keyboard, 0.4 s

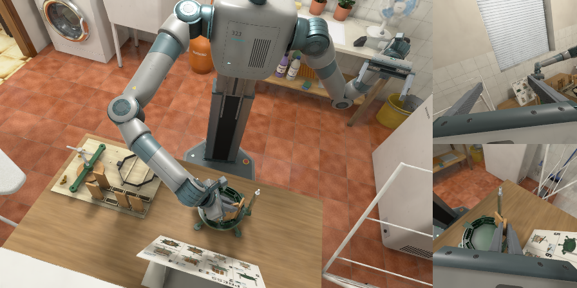R 160 929 406, 62 77 17, 26 1 -96, 11. L 605 543 678, -54 7 -84, -82 16 55, 128. Base. Camera 1148, 8 80 60, 99 -11 0

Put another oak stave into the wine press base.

R> a1 f1 x11
